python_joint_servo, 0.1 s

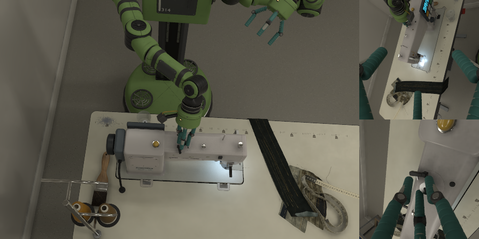R joints 99 -10 -95 40 -105 78 97, 670 45 244, 49 -9 -87, -63 -73 -28, 23. L joints 68 82 -8 120 -60 89 -7, 364 267 473, 56 -55 -62, -78 -59 -19, 102. Torso joints 680. Camera 1134 -35 1411, -43 5 -90, -3 100 7
right.servo_j([1.734, -0.183, -1.657, 0.692, -1.835, 1.365, 1.686])
right.gripper.move(0.023)
left.servo_j([1.181, 1.432, -0.131, 2.102, -1.046, 1.562, -0.125])
left.gripper.move(0.102)
torso.move(0.680)

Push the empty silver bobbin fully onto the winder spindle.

right.servo_j([1.725, -0.181, -1.661, 0.697, -1.840, 1.357, 1.693])
right.gripper.move(0.000)
left.servo_j([1.182, 1.431, -0.132, 2.102, -1.047, 1.562, -0.125])
